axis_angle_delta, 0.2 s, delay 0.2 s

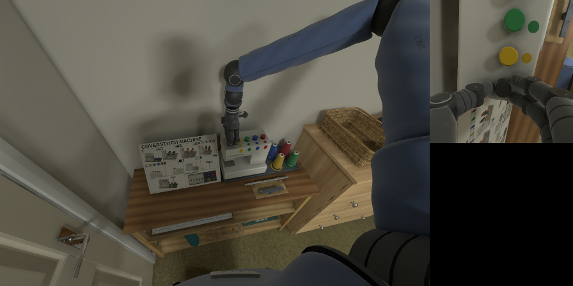R 725 -234 274, 0 0 -100, -100 -6 0, 26, tips 0 -25 177, 15 23 178, -15 23 178. Base. Camera 137 -24 877, 68 -15 -71, -22 -98 0

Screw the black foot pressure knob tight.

position: 0.0 0.1 0.0; rotation: 0.00 -0.01 1.00 25.2; gripper: 2.6; thumb: 0.0 0.0 0.0; index: 0.0 0.0 0.0; middle: 0.0 -0.1 0.0
base: 0.0 0.0 0.0
